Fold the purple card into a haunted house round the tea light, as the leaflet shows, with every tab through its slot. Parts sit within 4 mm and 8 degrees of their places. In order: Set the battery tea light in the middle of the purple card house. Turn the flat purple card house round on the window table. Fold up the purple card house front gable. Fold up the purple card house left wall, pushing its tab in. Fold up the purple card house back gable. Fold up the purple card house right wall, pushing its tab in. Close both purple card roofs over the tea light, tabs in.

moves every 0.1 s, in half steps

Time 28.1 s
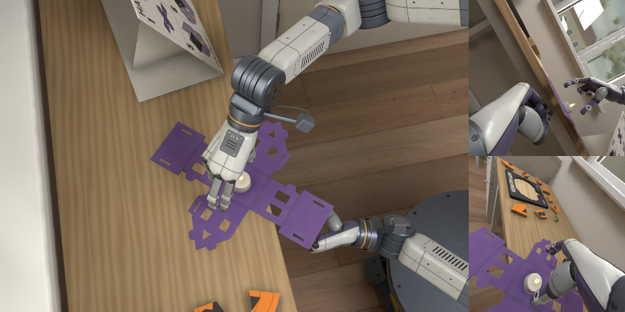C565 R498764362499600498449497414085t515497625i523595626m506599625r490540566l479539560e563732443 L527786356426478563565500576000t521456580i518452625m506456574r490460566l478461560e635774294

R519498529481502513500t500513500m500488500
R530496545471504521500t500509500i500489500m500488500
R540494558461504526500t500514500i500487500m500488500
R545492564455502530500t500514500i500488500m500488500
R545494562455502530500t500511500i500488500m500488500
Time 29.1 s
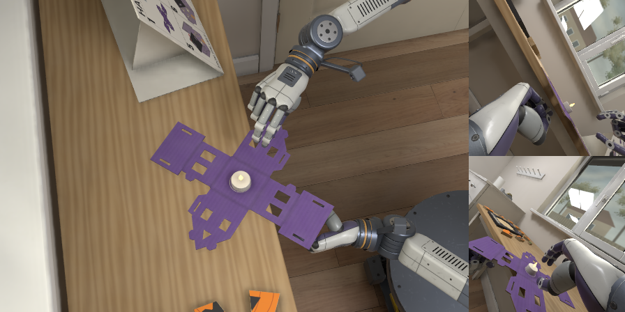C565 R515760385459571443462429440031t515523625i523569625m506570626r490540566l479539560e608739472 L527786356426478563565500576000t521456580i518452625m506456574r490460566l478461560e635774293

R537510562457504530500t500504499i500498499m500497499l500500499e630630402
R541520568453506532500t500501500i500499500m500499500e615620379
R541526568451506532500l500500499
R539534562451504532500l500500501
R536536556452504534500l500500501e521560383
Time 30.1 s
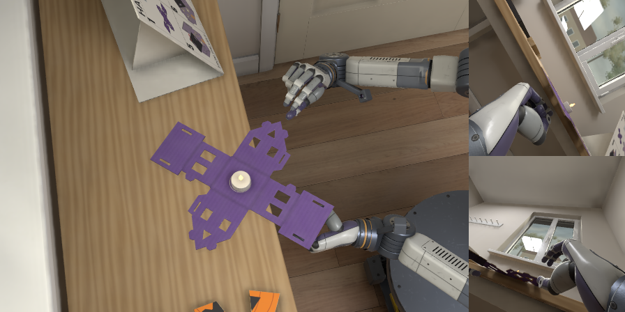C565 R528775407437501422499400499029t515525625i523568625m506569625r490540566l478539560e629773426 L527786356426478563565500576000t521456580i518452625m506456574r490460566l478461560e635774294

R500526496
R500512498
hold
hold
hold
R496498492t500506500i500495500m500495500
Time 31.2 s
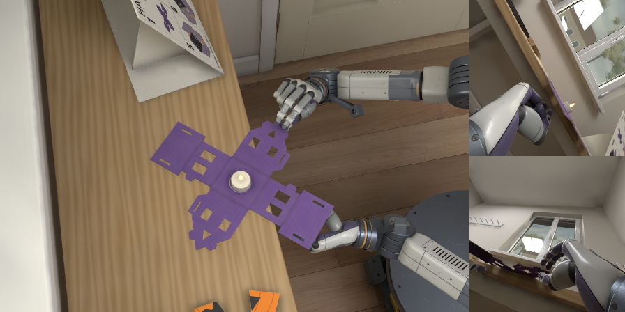C565 R523777398438500422499400500011t515534625i523560626m506559626r490540566l478539560e624774422 L527786356426478563565500576000t521456580i518452625m506456574r490460566l478461560e635774294

R487500479t500505500i500494500m500494500
R494500492t500505500i500494500m500494500
Rt500505500i500494500m500494500
R500500500t500506500i500495500
Rt501513495i499494497m500494496r500500499l501500499
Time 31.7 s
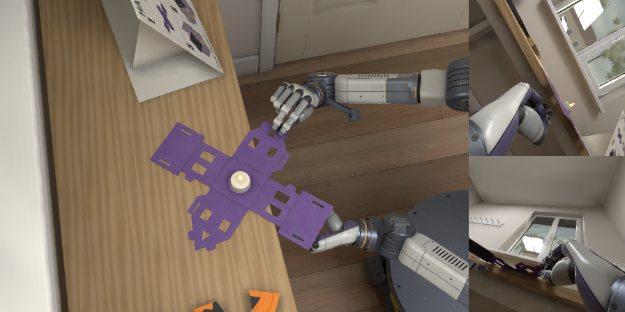C565 R522777396438500422499400500000t515539626i524553626m506553627r490540566l478539560e622774420 L527786356426478563565500576000t521456580i518452625m506456574r490460566l478461560e635774294

Rt503525488i497489494m499489492r500500497l501500497
Rt504534480i496484491m499484489
Rt504532482m499485491r500500497l501500497
Rt505532483i498483492m499484491r500500497l501500497
Ri502482492m500484491
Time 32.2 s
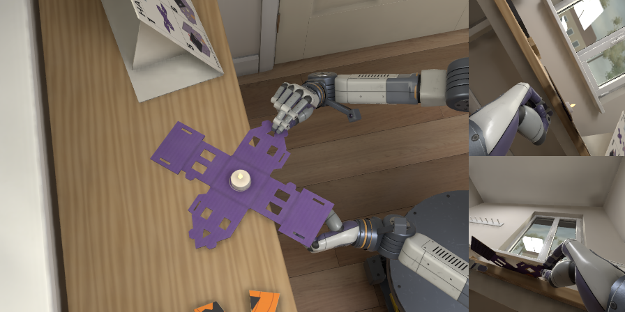C565 R522777396438500422499400500000t515541624i520552625m506552625r490540561l479539555e622774420 L527786356426478563565500576000t521456580i518452625m506456574r490460566l478461560e635774294

R500498500502500498500r500500497l500500498
R500492500508500496500t504532483i498484492r500501497l500500498
R500482498516500491500e525494527
R498472498525500485500r500501498l500501498e536490544
R498464496531500479500
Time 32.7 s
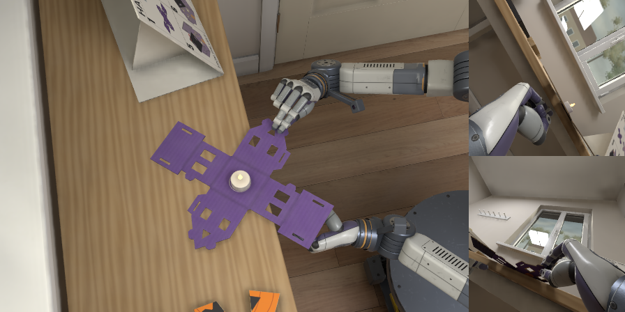C565 R521773396438515423492401487000t516541624i521552625m507552625r490541558l479540552e627773425 L527786356426478563565500576000t521456580i518452625m506456574r490460566l478461560e635774294

R496460496533500479500
R494460492535500477500r500501499l500501499
R494460490535500477500
R493462488535500477500
R491462488535500479500t503532483i498484493r499501499l500501499
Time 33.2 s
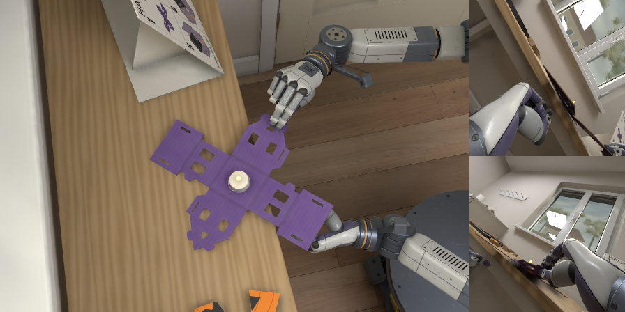C565 R520765393445549432474413459000t516541624i521552625m507551625r490542557l478541551e631766443 L527786356426478563565500576000t521456580i518452625m506456574r490460566l478461560e635774294

R489464485535500479500e471430611
R489464482535500477500
R489468478537500478500i496486493
R487468475535500477500
R485470475535500479500t502533482i494488494
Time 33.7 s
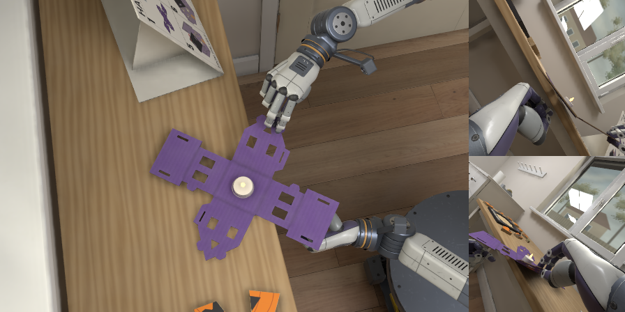C565 R517758389457576452460436435000t516539624i527549624m507551624r489543556l478542551e617742471 L527786356426478563565500576000t521456580i518452625m506456574r490460566l478461560e635774294

R485472475535498477500i493491496e400380554
R485476475535500477500
R483480475535502477500t504534482i497486494m498486492
R481480473535502477500
R479484473535500477500
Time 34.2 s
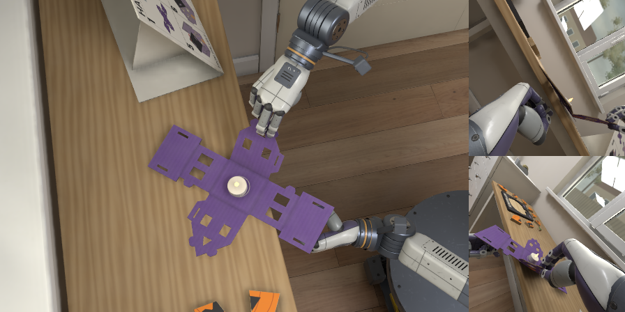C565 R514753384473594478450467420000t515540624i523551625m506551624r489543556l478542551e596728474 L527786356426478563565500576000t521456580i518452625m506456574r490460566l478461560e635775294

R479486473535500479500
R485490475529500483500
R491492482521500487500
R496496490512500493500
hold
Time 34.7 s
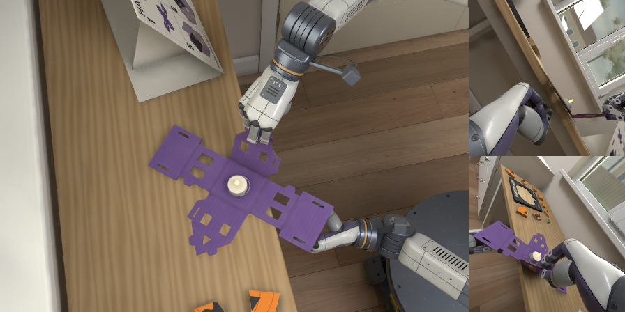C565 R511751380484599496448488416000t515540624i524551625m506551624r489543556l478542551e580730464 L527786356426478563565500576000t521456580i518452625m506456574r490460566l478461560e635775294

hold
R500500500
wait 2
R500502500 L500498498
R500506500 L502494498
R500510500 L504490498
R500510500 L506488496
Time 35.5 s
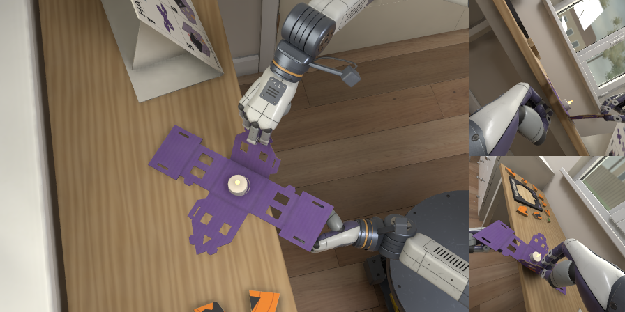C565 R511752380484599496448488416000t515540624i524551625m506551624r489543556l478542551e580730464 L528785356426478563565500576000t521456580i518452625m506456574r490460566l478461560e636775293

R500510500 L506488496
R500510500 L504490496
R500508500
L500498498
hold
hold
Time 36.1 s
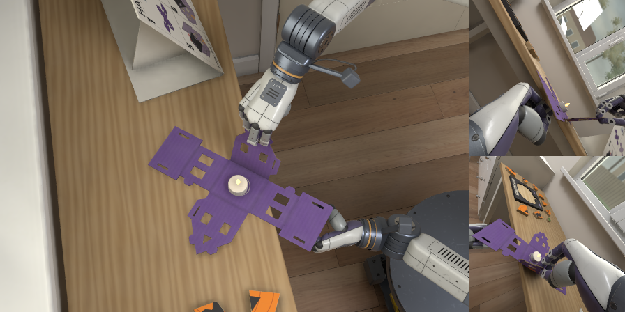C565 R511753380483598496448488416000t515540624i523551625m506551624r489543556l478542551e581731464 L529783355426478563565500576000t521456580i518452625m506456574r490460566l478461560e637775292

hold
R498506498502500498500 L500494500
R498506496504500496500 L500486500
R496504494506500496500 L502474500498500496500
R496504492508500494500 L500464500494500492500
R496504492508500494500 L496456502492500490500
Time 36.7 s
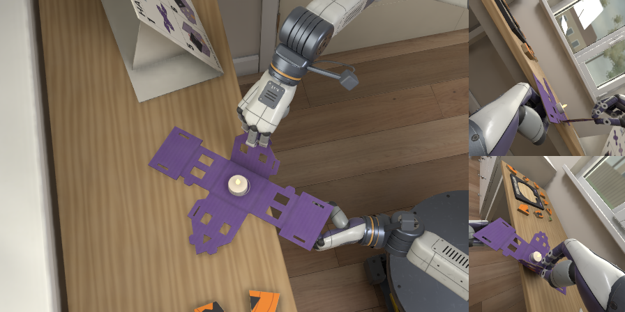C565 R511753379485599499448491415000t515540624i523551625m506551624r489543556l478542551e578731462 L529778355425481564565500576000t521456580i518452625m506456574r490460566l478461560e641775292

R496504494506500496500 L490456504490500490500
L486456507490500490500i499500500e517500525
R498506498502500498500 L484460509492500490500
L480466511492500492500e495498522
L478472511494500492500i500499500e482498511
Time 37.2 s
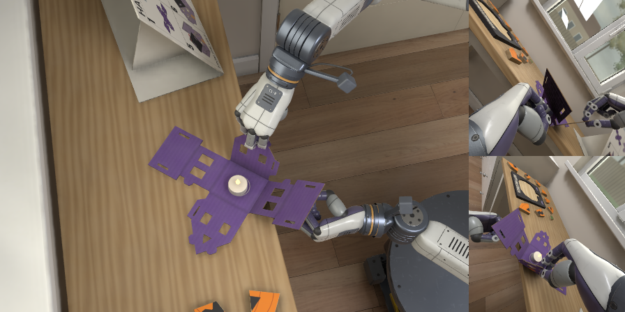C565 R511753378487599502447494415000t515540624i523551625m506551624r489543556l478542551e576731460 L526769357424492565565500576000t521456580i517452624m506456574r490460566l478461560e645775299

L476478511494500494500e468498497
L475482513494500494500e464498494
L475484513494500494500e462496494
Rm499487493 L475488513494500494500i499497501e466496499
L478492511494500494500e468494499
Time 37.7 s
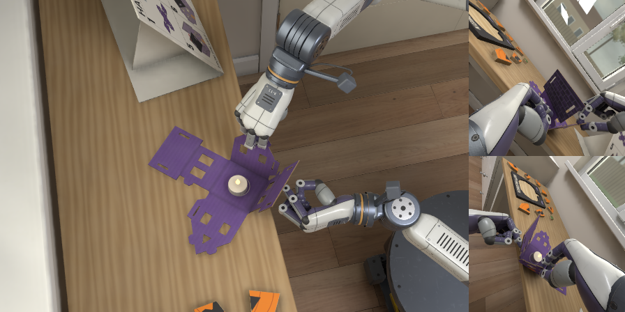C565 R511753378487599502447495415000t515540624i523551625m505551624r489543556l478542551e576731460 L520764360424499565565500576000t521456580i518454624m506456574r490460566l478461560e636775298

L482496511494500494500e470494497
Rm503489494 L484496507i499497501e472494493
L488498505498500496500i499497501e476496491
Le481496487
Rt503535481m496487493
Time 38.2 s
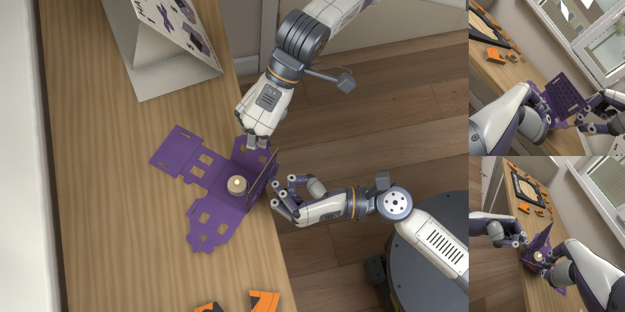C565 R510753378487599502447495415000t517540624i524551625m509551624r489543556l478542551e576731460 L517763362424504565565500576000t521456580i517451625m506456574r490460566l478461560e630773296

L498502500
L498502500
hold
Li500501500
hold
R500506498502500498500
R500506498504500498500 Li500501500
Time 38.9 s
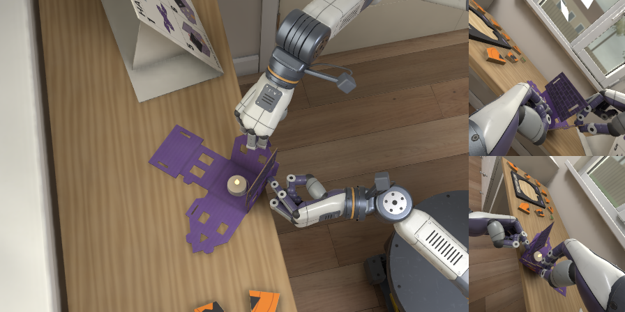C565 R510753378487599502447495415000t517540624i524551625m509551624r489543556l478542551e576731460 L517763362424504565565500576000t521456580i517451625m506456574r490460566l478461560e629773296

R498504496504498496500
R498504494506498494500 L498502502
R496504492508500494500 L496502502
R496504492508500496500 L496500502
R496504492506500494500
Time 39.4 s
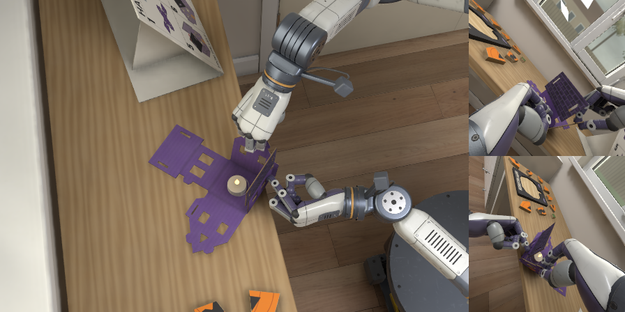C565 R510752377490599507447500415000t517540624i524551625m509551624r489543556l478542551e573730457 L516763362424504565565500576000t521456580i517453624m506456574r490460566l478461560e629773296

R496504494506500494500i496487494 L498500502
R496504494506500494500
R496504494508500496500
R496504494506500496500i498486493 Li499498500
R496504494506500496500
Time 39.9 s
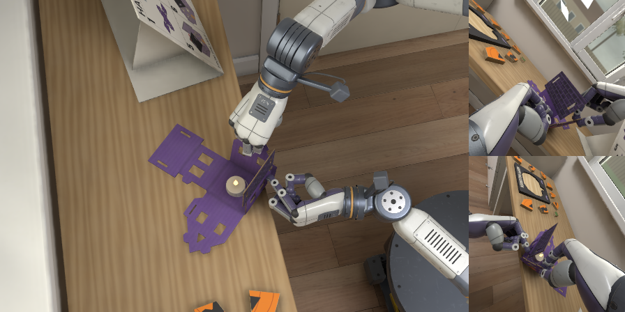C565 R509752376493599512448506415000t517540624i521551625m508551624r489543556l478542551e569730453 L516763362424504565565500576000t521456580i517453624m506456574r490460566l478461560e629773296

R498504496504500496500 L498500502i500498501
R498504498 Li500498501
R498504498502500498500 L498500500
hold
hold
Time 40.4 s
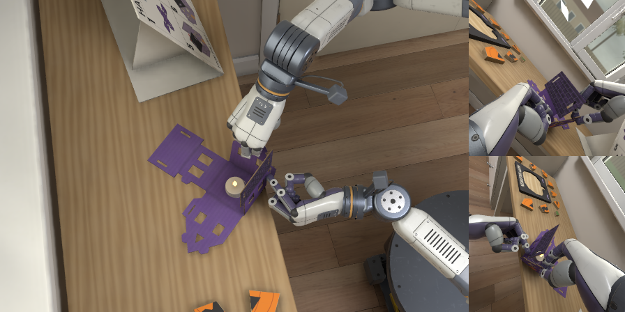C565 R509752375494599513448508415000t517540624i522552625m508551624r489543556l478542551e568730452 L516763362424504565565500576000t521456580i518452624m506456574r490460566l478461560e628773296

Li499499500
hold
Rt501535481
R502504504500500500500 Li500501500
R504506506498500502500 Li499500500
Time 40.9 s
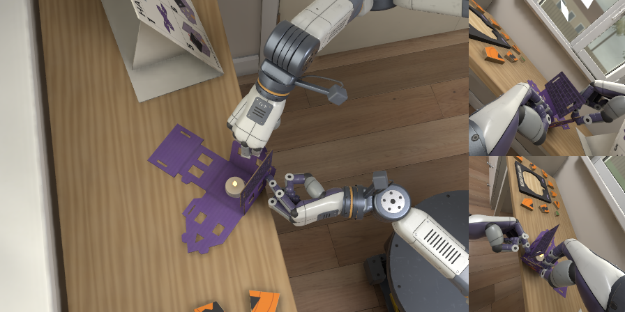C565 R509752375494599513448508415000t517540624i522552625m508551624r489543556l478542551e568730452 L516763362424504565565500576000t521456580i517452624m506456574r490460566l478461560e628773296

R506506510494500504500i498486494m497486492 Li500501500
R507506512490500506500 L500502500i500499500
R507508512490500506500m498487493 L500502500
R505508512492500506500m500490495 L502502498
R504506508494500504500 L504500498i499497501e498500490
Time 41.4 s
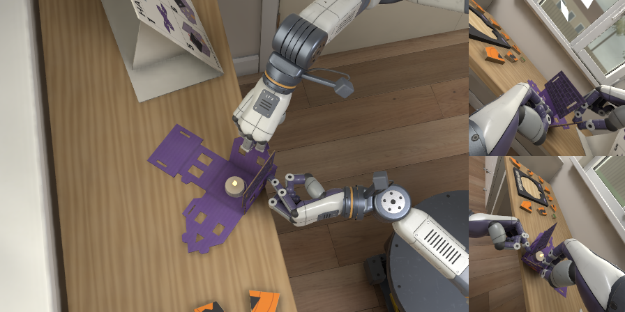C565 R510753377489599506448499415000t515540624i522552625m504551625r489543556l478542551e574731457 L516763362424504565565500576000t521456580i518454624m506456574r490460566l478461560e629773296

R502506506496500502500 Le498500492
L500500498i499496501
hold
hold
Li500498501
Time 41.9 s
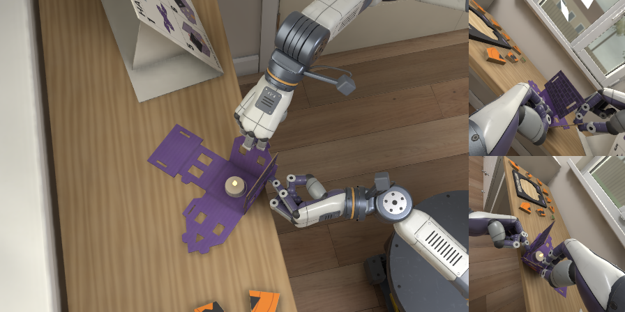C565 R510753378488599503448496415000t515540624i522552625m504551625r489543556l478542551e575731459 L516763362424504565565500576000t521456580i517453624m506456574r490460566l478461560e628773295

hold
R500504500 Li500499500
R498504498504500498500 L498502502
R496504496506500496500 L496502502
R496502494506500494500 L496500504
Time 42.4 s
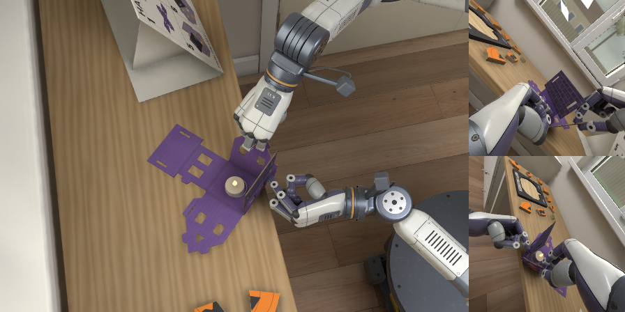C565 R510753377488599505448498415000t515540624i522552625m504551625r489543556l478542551e574731458 L516763362424504565565500576000t521456580i517452624m506456574r490460566l478461560e628773295

R496502494508500494500 L494500504i500501500
R496502494508500494500 L494500504
R494502494508500494500
R496504494508500494500t501535481 L498500502i500499500
R496504494508500494500 L498500502
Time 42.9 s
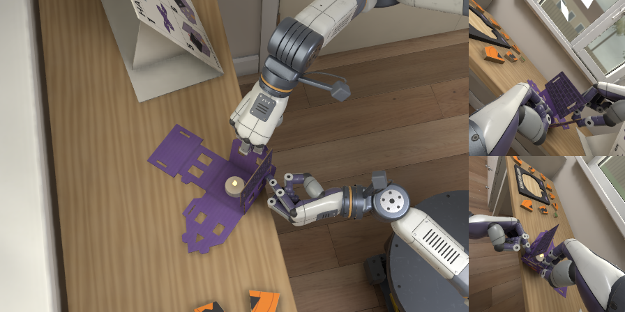C565 R509752376492599511448505415000t515540624i522552625m504551625r489543556l478542551e570730454 L515763363424504565565500576000t521456580i517453624m506456574r490460566l478461560e628773296

R496504496506500494500
R496504496506500494500
R496504496506500494500 L498500502
R496504496506500496500
R496504496506500496500 Li499500500
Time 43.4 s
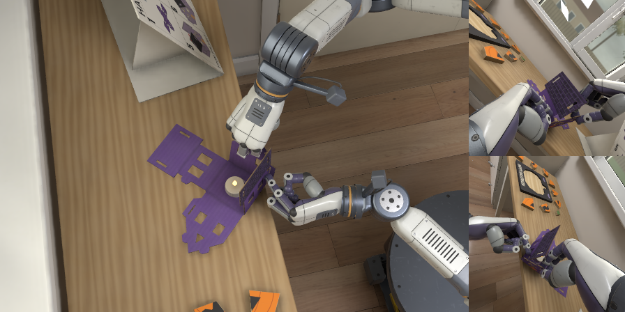C565 R508752375496599515448511415000t515540624i522552625m504551625r489543556l478542551e567729451 L515763363424504565565500576000t521456580i518453624m506456574r490460566l478461560e627773296

hold
hold
Li499499500
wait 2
R498504498504500496500 Li500501500
R496504494508500494500
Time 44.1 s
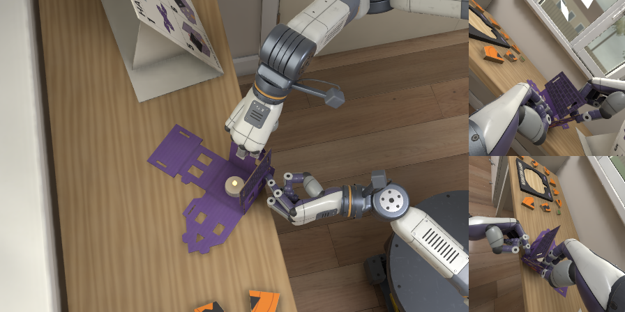C565 R508752374497598517448513416000t515540624i522552625m504551625r489543556l478542551e565729449 L515763363424504565565500576000t521456580i517453624m506456574r490460566l478461560e627773296

R492504490512500493500 Li500503499
R491506486515500489500 Li501504498
R491506486517500487500 Li501505498
R491506486517500489500 L500502498
R493506488514500491500
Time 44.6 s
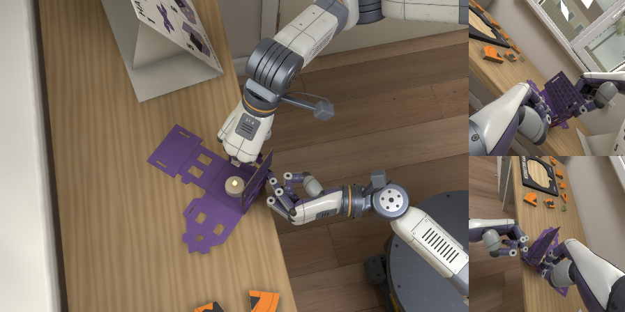C565 R506752371504596528450526418000t515540624i522552625m504551625r489543556l478542551e559727441 L515763363424504565565500576000t521456580i518457622m506456574r490460566l478461560e627773296

R494506490512500493500
Li500502499
Rt500535481m501491495
hold
hold
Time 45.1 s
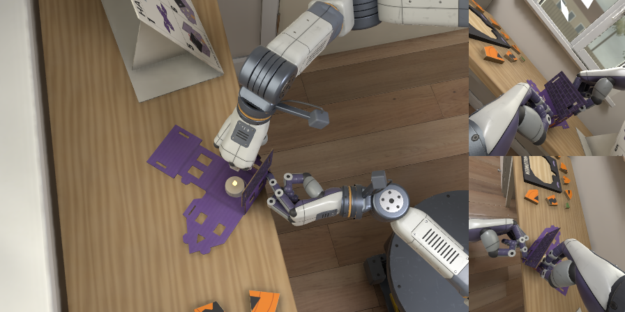C565 R505752371507594533450532419000t515540624i522552625m506551625r489543556l478542551e557726438 L515763363424504565565500576000t521456580i518456623m506456574r490460566l478461560e627773296

R500504498t499519492i499493497m499495498 L506500496i500503499
R500502498t500499500i499500500m499499500 L514500491
R500500498t500498500i500502500m499502500 L527504481i501504498
R500498498t500497500i500505500m500504500 L537508474500500502500i500501500
R500496500t500492499i501515501m500513500r500499502l500499501 L541520468504500506500i499497501
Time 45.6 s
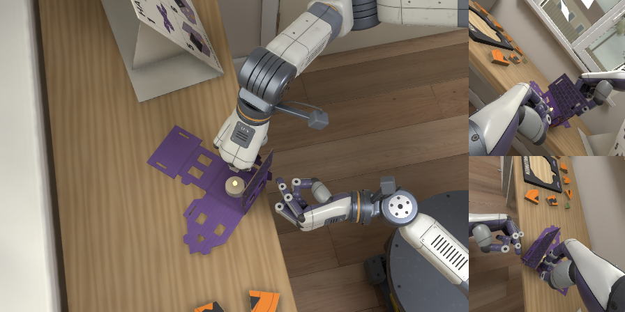C565 R505752370507594533451532419002t515536625i522554625m506553625r489543556l478542551e556726437 L520764359424504565565500576000t521456580i518459622m506456574r490460566l478461560e632774292

R500492500t500480499i500517499m500519500r501497503l501497503 L537534468508500510500i499496502
R500484500t500484500i501517500m500518501r500498506l500499504 L529554475513500515500
R500474500i501509500r500499504l501499503 L520568489515500517500i499496502e501500482
R498462500500504498500t500498500r500500503l501500506 L512576501515500519500e478496491
R498456502500510498500r500500502 L508572506515500519500e466494505
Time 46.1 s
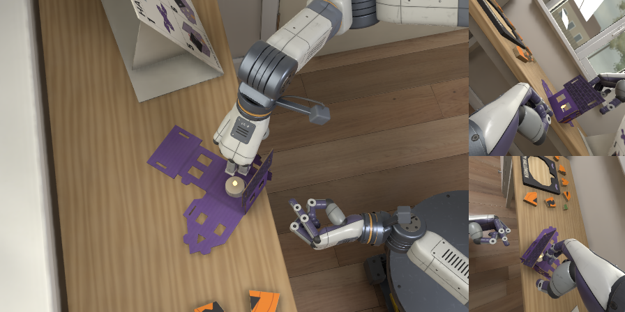C565 R505747370508594533450533420040t515519624i523574625m506574625r490540562l478539556e555723437 L527777355424488564565500576000t521456580i517453624m506456574r490460566l478461560e636774287

R498462502500522500500r500500502 L506558508513500515500e469494513
R498472504498536502500r500500502 L506540506510500510500
R498486504498548502500r500500502 L502522504
R496496506498558500500r500500502 L500510502502500502500
R496502506498562500500
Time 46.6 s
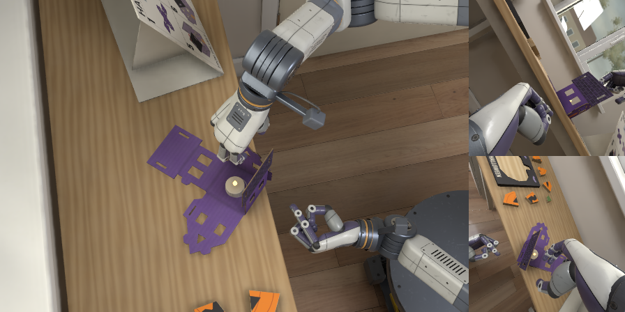C565 R505740371518594528426531440040t515519624i523574625m506574626r490540565l479540559e554722435 L528786356426477563565500576000t521456580i517453624m506456574r490460566l478461560e631773289

R496502506496564502500
R498500506498562502500e498490504
R498500506498562502500e493472512
R496500506498562502500e491460518
R498502506496562500500e491462514
